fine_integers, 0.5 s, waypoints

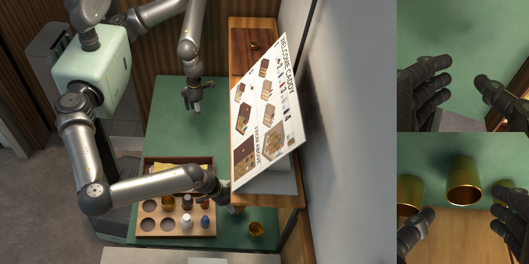R 642 -300 909, 46 23 -86, -43 90 1, 65, tips 0 -42 145, 23 40 147, 0 40 147, -23 41 147. L 414 65 972, 0 0 -100, 50 -87 0, 26, tips 0 22 145, 23 -21 147, 0 -21 147, -23 -21 146. Base. Camera 632 -901 2065, -13 61 -78, 98 20 0
64165,-30007,90886,-5760,25454,1739,6494,0,-4235,14455,2303,4043,14675,0,4029,14682,-2303,4054,14659,41364,6534,97237,30339,8071,-9,2573,0,2231,14489,2303,-2100,14661,0,-2112,14652,-2303,-2098,14646,0,0,0

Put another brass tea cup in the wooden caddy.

65893,-29040,86615,-5706,25562,1676,6565,0,-4279,14457,2303,4060,14678,0,3989,14681,-2303,4070,14661,41380,6540,97228,30329,8072,-12,2604,0,2261,14493,2303,-2090,14693,0,-2140,14657,-2303,-2109,14641,-2,5,0
